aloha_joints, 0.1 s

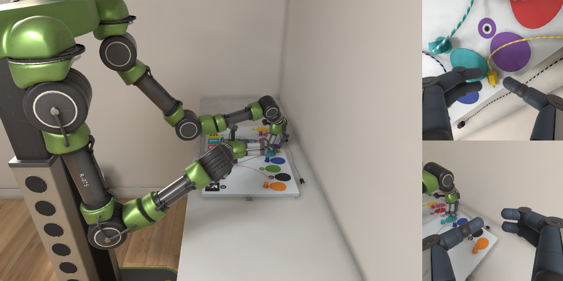R joints -15 -1 123 60 -73 34, 556 48 1121, 83 55 -11, 56 -79 25, 25, tips 0 -22 129, 12 21 130, -12 21 131. L joints 13 29 74 -16 -67 -151, 682 379 893, 2 -5 -100, 77 64 -2, 29, tips 0 24 130, 12 -22 130, -12 -22 131. Torso joints 647. Base. Camera 424 -824 1629, -3 87 -50, 100 2 -3
[0.226, 0.499, 1.299, -0.272, -1.170, -2.633, 0.23, 0.000, 0.024, 0.130, 0.012, -0.022, 0.130, -0.012, -0.022, 0.131, -0.263, -0.021, 2.153, 1.050, -1.269, 0.591, 0.20, 0.000, -0.022, 0.129, 0.012, 0.021, 0.130, -0.012, 0.021, 0.131, 0.647, 0.000, 0.000, 0.000]

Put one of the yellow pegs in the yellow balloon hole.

[0.225, 0.495, 1.268, -0.278, -1.134, -2.621, 0.23, 0.000, 0.024, 0.130, 0.012, -0.023, 0.131, -0.012, -0.023, 0.131, -0.263, -0.021, 2.154, 1.050, -1.269, 0.591, 0.20, 0.000, -0.022, 0.129, 0.012, 0.021, 0.130, -0.012, 0.020, 0.131, 0.648, 0.000, 0.000, 0.000]
